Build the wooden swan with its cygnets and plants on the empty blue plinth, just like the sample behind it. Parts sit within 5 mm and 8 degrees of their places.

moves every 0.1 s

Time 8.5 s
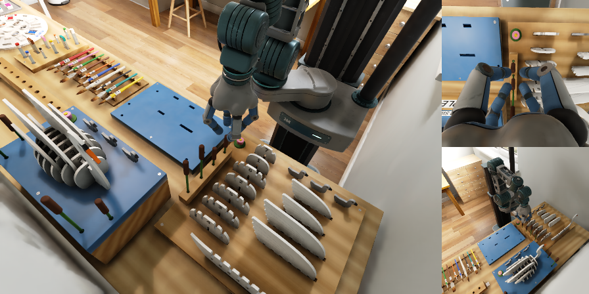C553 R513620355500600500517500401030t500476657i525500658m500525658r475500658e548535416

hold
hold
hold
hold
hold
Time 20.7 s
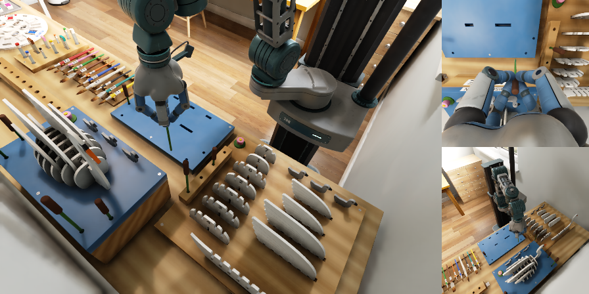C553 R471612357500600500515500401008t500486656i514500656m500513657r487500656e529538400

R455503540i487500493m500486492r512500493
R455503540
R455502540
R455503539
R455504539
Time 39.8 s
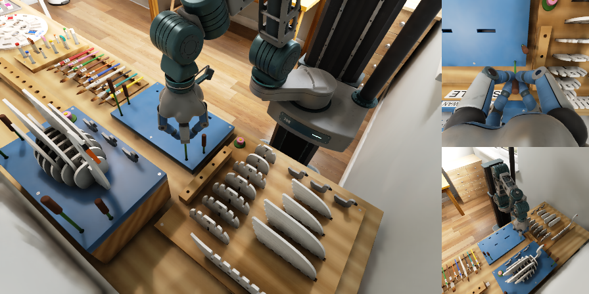C553 R485624353500600501515501401009t500486657i514500657m500514657r486500656e534537400

Rt500499500i501500500m500501500r499500500
Rt500496500i503500500m500503500r496500500
Rt500495500i505500500m500505500r495500500
Rt500490500i511500500m500510500r490500500
Rt500492501i509500501r493500501
Rt500495501r495500501
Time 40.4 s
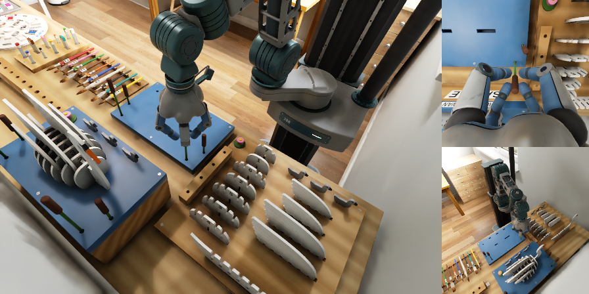C553 R485625353500600501515501401029t500476657i524500657m500523657r477500657e534537400

R500498500
R500491500
R500482500
R501474500e503499507
R502470501t500495500i505500500m500505500r494500500
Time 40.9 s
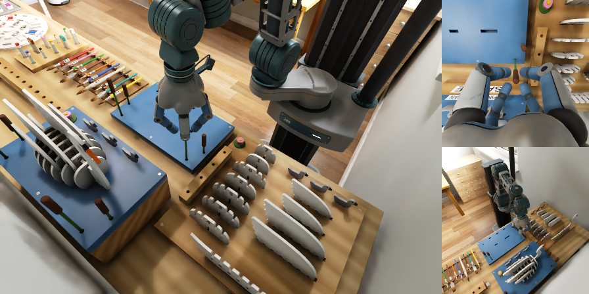C553 R485616353500600501515501401031t500475658i525500658m500525657r476500657e535536402

R510473505
R522481509
R535494515r498500500
R543507520
R545522521
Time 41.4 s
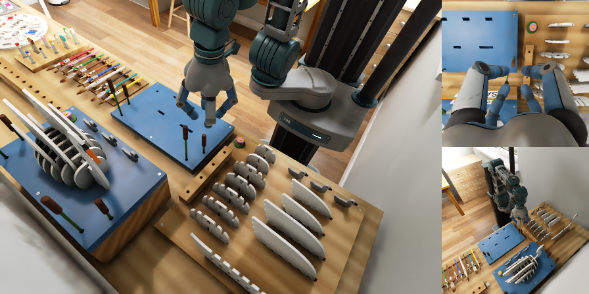C553 R501612360499600500515500401041t500470658i530500658m500530657r470500657e545535413

R542533520
R539539518
R536541516
R533540514e500501517
R529536513e493499514
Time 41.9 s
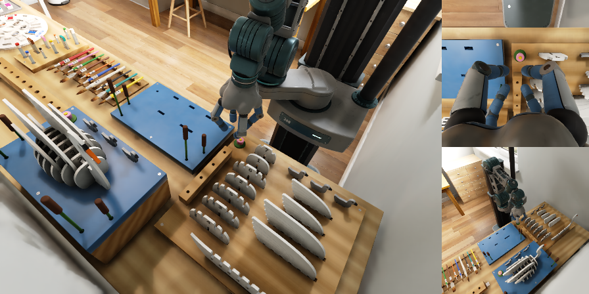C553 R521633369499600501515501401041t500470658i530500658m500530657r470500657e551536425

R521528511e492498508
R514519506e494498502
R507510502e497498500
hold
hold
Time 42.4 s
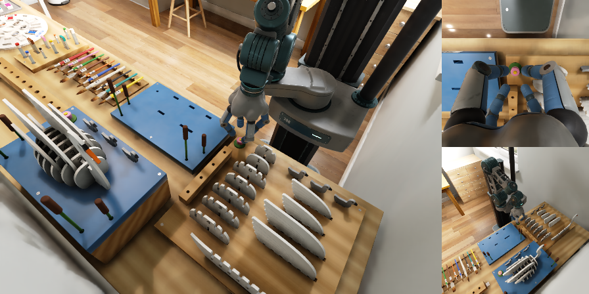C553 R526640372500600501515501401041t500470658i530500658m500530657r470500657e549535427

hold
R500506500
R500514500
R499521500
R499523500
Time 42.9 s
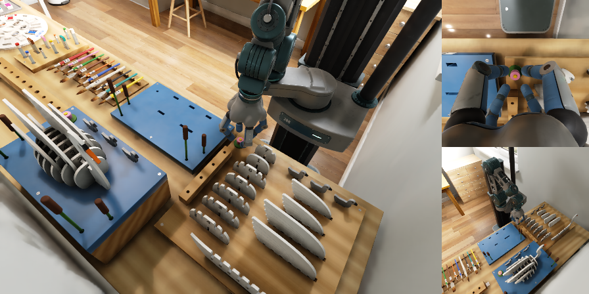C553 R526647372500600501515501401041t500470658i530500658m500530657r470500657e547535423

R500518500499500500500
R500511500t500506500i494500500m500495500r506500500
Rt500512500i488500500m500489500r512500500
R500501500t500512500i488500500m500489500r512500500
Rt500512500i488500500m500488500r512500500
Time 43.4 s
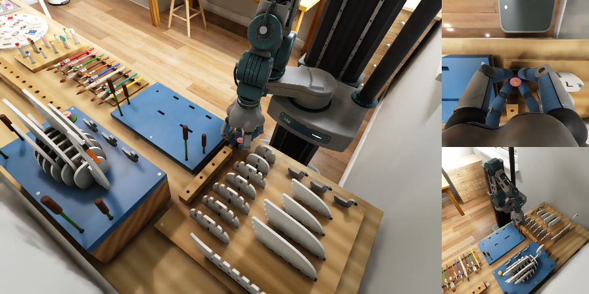C553 R526651372500600500515500401021t500481658i520500658m500521658r480500658e544535419

Rt500506500i494500500m500495500r505500500
Rt500503498i495500497m500497498r504500497
Rt500506495i490500493m500491494r510500493
Rt500510493i484500490m500485491r516500491
R500499500m500485492
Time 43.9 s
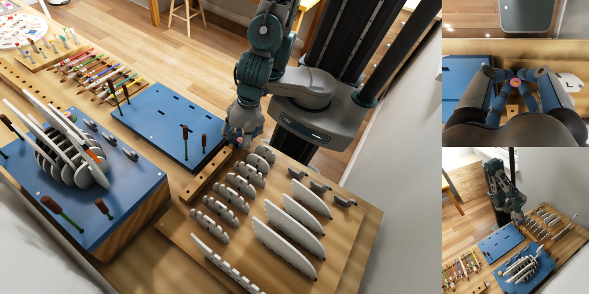C553 R526651372500600500515500401018t500482657i518500657m500519657r482500657e544535419

R500492499m500486493
R499485500
R494484505e502500517
R486487511e500501517
R475488521e502501518
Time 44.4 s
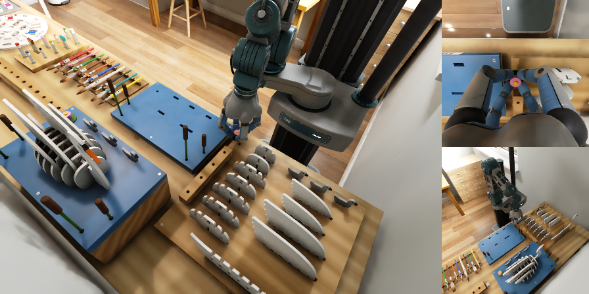C553 R521645375500600500515500401018t500482657i518500657m500519657r482500657e546535425

R466487527e503501519
R460486532
R457487535
R455493535
R454500535
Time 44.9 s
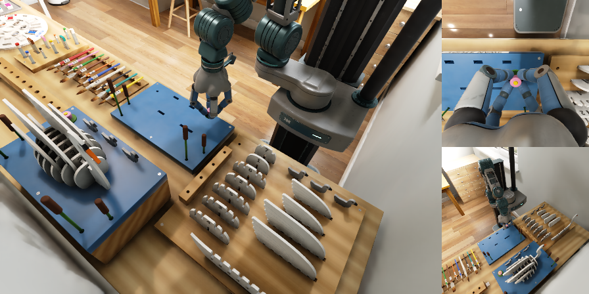C553 R499639393501600500515500401018t500482657i518500657m500519657r482500657e545535433

R454503535
R454504535
R453504534
R453504535
R454504535
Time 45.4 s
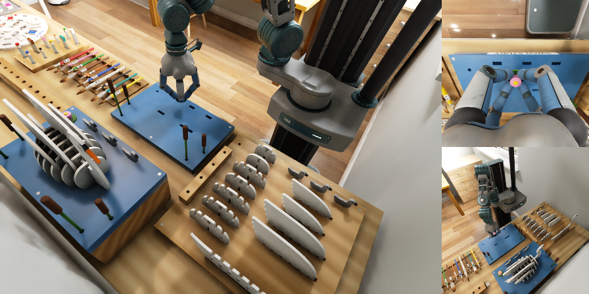C553 R473641412501600500515500401018t500482657i518500657m500519657r482500657e532539433

R454503534
R456503532
R461504529e474516509
R471504522
R481503514
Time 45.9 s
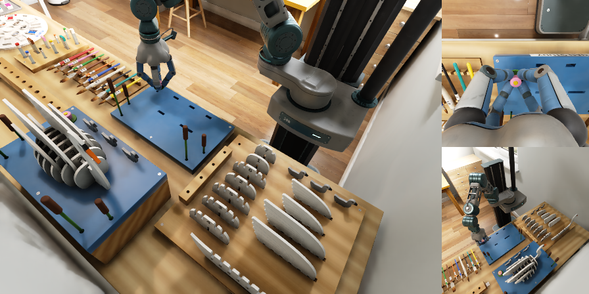C553 R453643427501600500515500401018t500482657i518500657m500519657r482500657e518546437

R490502506
hold
hold
hold
R500500499
hold
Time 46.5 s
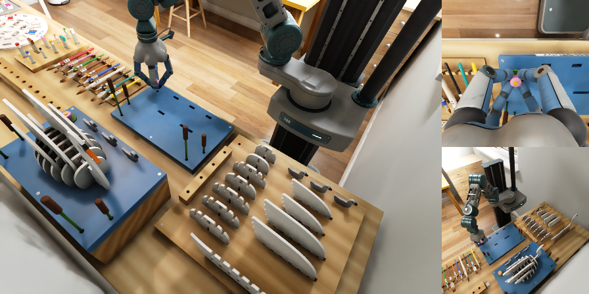C553 R452643428500600500515500401018t500482657i518500657m500519657r482500657e516547437

R500500499
hold
R500500499
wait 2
R500504500
R500508500
R500511500
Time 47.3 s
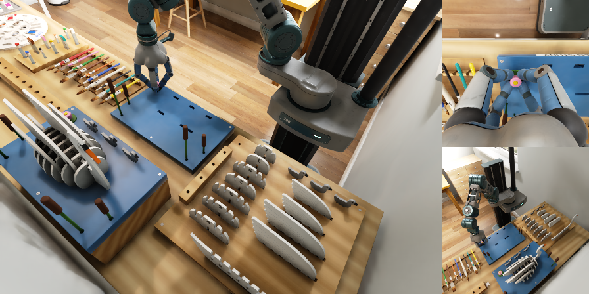C553 R452646427500600500515500401018t500482657i518500657m500519657r482500657e515548437

R500511500
R500509500
R500508499
hold
hold
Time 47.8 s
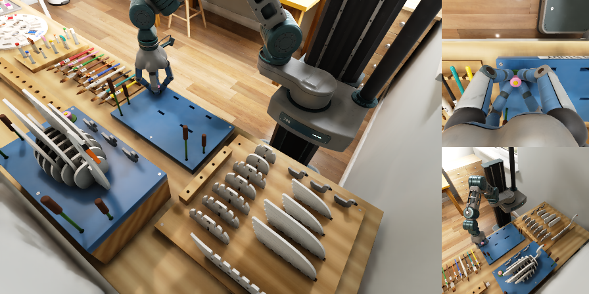C553 R451649428500600500515500401018t500482657i519500657m500519657r482500657e514549436

hold
Rt500505498i492499496m500493497r508499497
Rt500501500i499500500m500501500r499500500
Rt500498500i502500500m500502500r498500500
Rt500496500i504500500m500504500r496500500
Rt500489500i511500500m500510500r490500500
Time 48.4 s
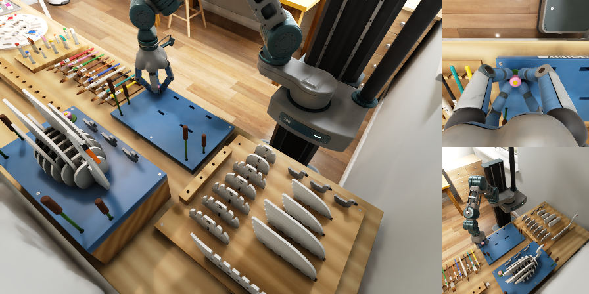C553 R451649427500600500515500401024t500479657i521500658m500522657r479500657e514549436

Rt500488500m500508500
Rt500492500i507500500
Rt500498500
R501496500
R501488500
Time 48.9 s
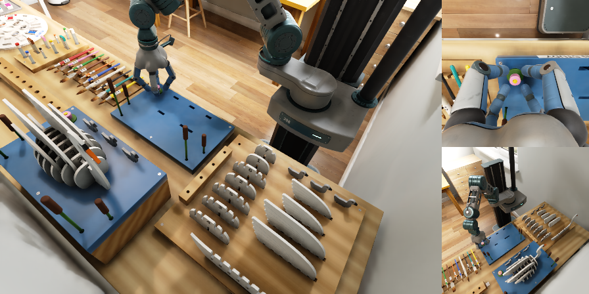C553 R452648427500600500515500401040t500470657i530500658m500529657r470500658e514549436

R505483496
R513483489
R526483480t500505500i495500500m500496500r505500500
R537481473
R544481468
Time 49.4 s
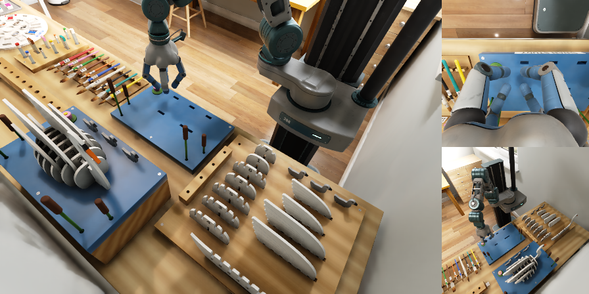C553 R464638418499600500515500401033t500474657i526500658m500526657r474500658e525542435

R547482465t500503499i495500498m500496499r505500498
R549485464t500501500i499500500m500501500r501500500
R550490464m500500501
R550495463m500500501
R550499463
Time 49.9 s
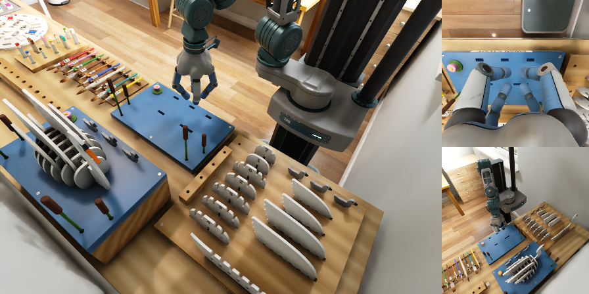C553 R491633399499600500515500401031t500476657i525500658m500525658r475500658e544535434

R551501463
R551503462
R550504462
R550504462
R550504461
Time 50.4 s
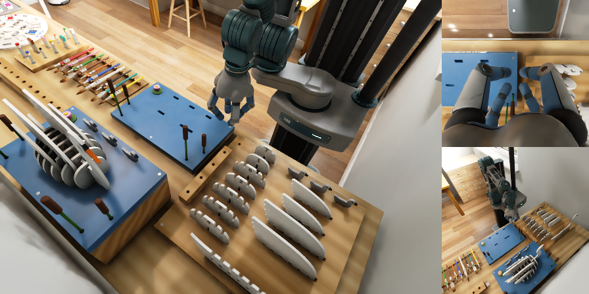C553 R518634379499600500515500401030t500476657i525500658m500525658r475500658e550535435

R550504461
R550504461
R550504461
R550504461
R550504461
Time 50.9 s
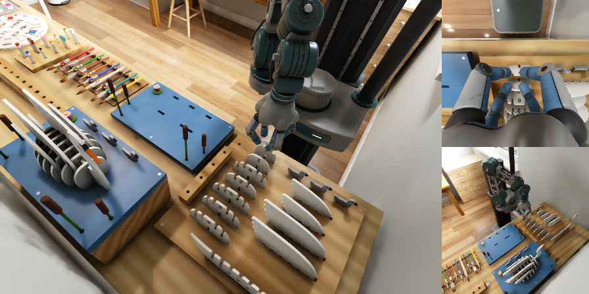C553 R545637359500600500515500401030t500476657i525500658m500525658r475500658e546535423

R549504462e503501460
R546504464500500500500
R539504472
R528504477
R516504487
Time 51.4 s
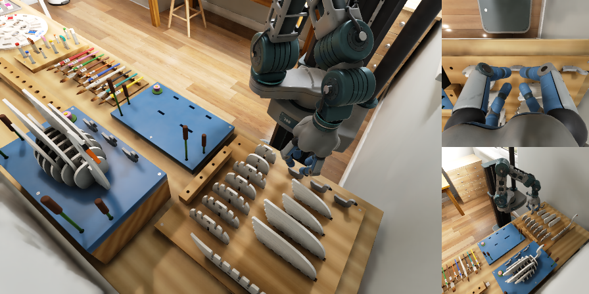C553 R565639344499600501515501401030t500476657i525500658m500525658r475500658e549536404

R506501496
R501500499
hold
hold
hold
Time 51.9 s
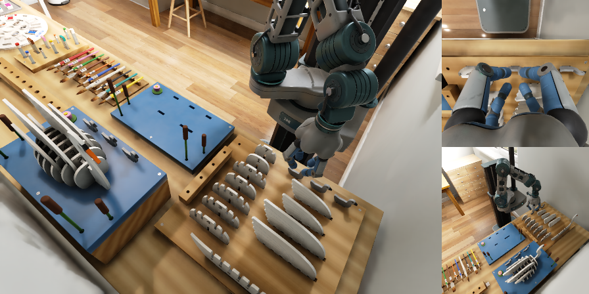C553 R566639344500600500515500401030t500476657i525500658m500525658r475500658e549536402

R500508500
R500516500
R500524500
R500527501
R500522501
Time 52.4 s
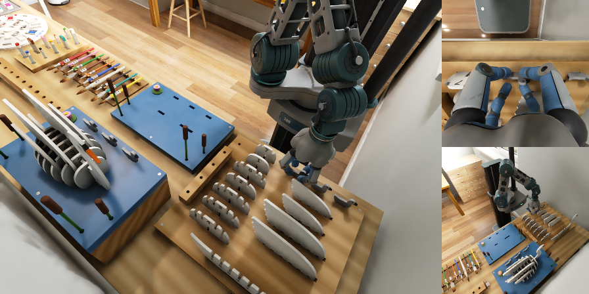C553 R566650344500600501515501401030t500476657i525500658m500525658r475500658e551537397

R500512501t500506500i494500500m500494500r506500500
R500505500t500504500i497500499m500497499r503500499
Rt500506497i490500496m500490496r510500496
Rt500505500i495500500m500495500r505500500
Ri497500501m500497501r503500501
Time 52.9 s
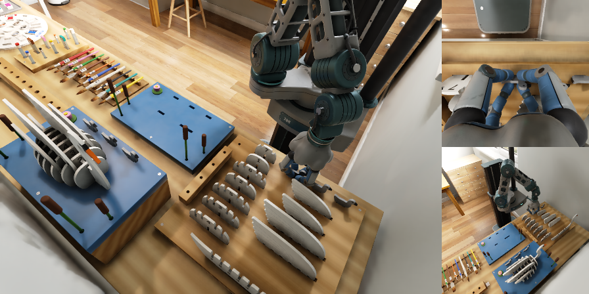C553 R566652344500600500515500401015t500483657i517500656m500517656r483500656e551538395

Ri499500502m500499502r501500502
Rt500499501i496500501m500496501r503500501
Rt500503498i496500498m500496498r504500498
Rt500509495i488500493m500488493r512500493
Rt500514492i481500488m500481488r519500488
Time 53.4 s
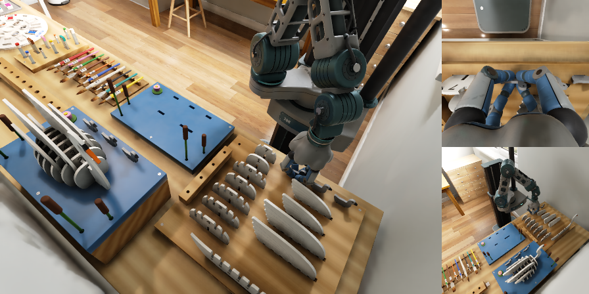C553 R566652344500600500515500401010t500486656i514500656m500514656r486500656e551538395

R499498500t500514493i480500488m500480488r520500488
R500491500i482500489m500482489r518500489
R499484501t500512494
R493480505r518500489
R486478510
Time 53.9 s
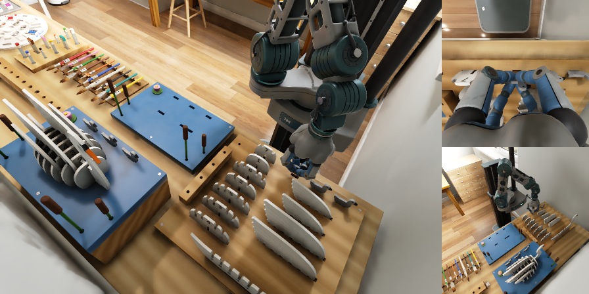C553 R564645345500600500515500401008t500487656i514500656m500514656r486500656e550536400

R476471518
R468466524
R461470530
R456478534
R453489537
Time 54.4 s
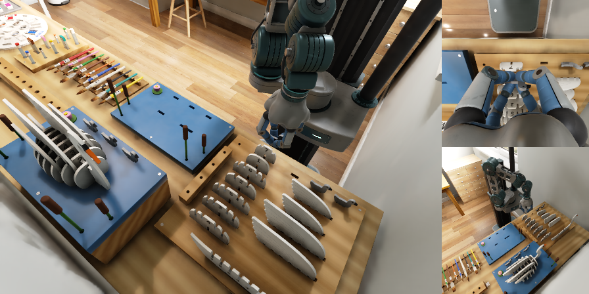C553 R544630359500600499515499401008t500487656i514500656m500514656r486500656e546534423

R452499539
R452505539
R452508539500500500500
R452509540
R453510540
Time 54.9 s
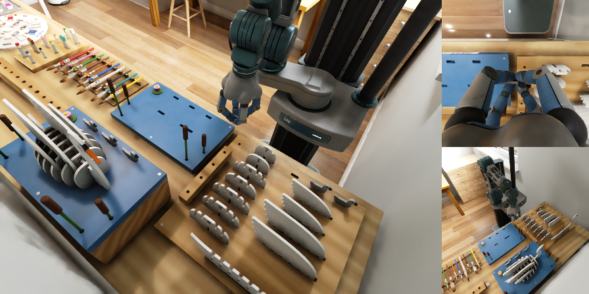C553 R518633381501600499515499401008t500487656i514500656m500514656r486500656e550535436

R453510539
R452510538
R452510539
R451509539e480504499
R451509539
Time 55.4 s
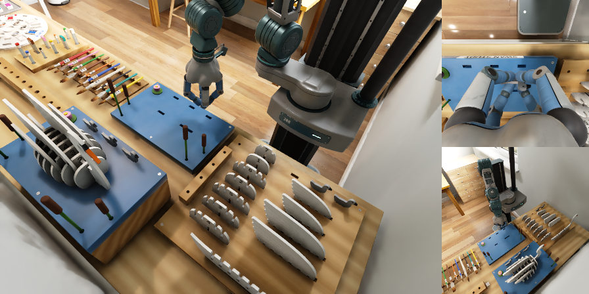C553 R492638402501600500515499401008t500487656i514500656m500514656r486500656e545535435

R452510539
R454510536
R458509534
R468508526
R478507517
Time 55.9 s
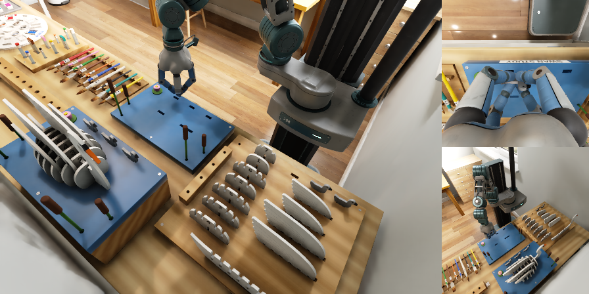C553 R471643419501600499515499401008t500487656i514500656m500514656r486500656e531539436

R489504507
R496501502
hold
hold
R501505498501500501500
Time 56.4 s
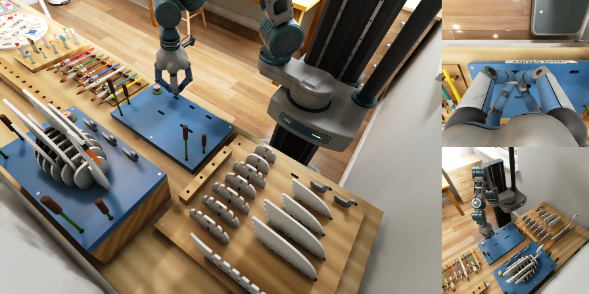C553 R469644420500600500515500401008t500487656i514500656m500514656r486500656e529540436

R501509498502500502500
R501511498
R500511499i483499490r519499489
R500510500
R500507500
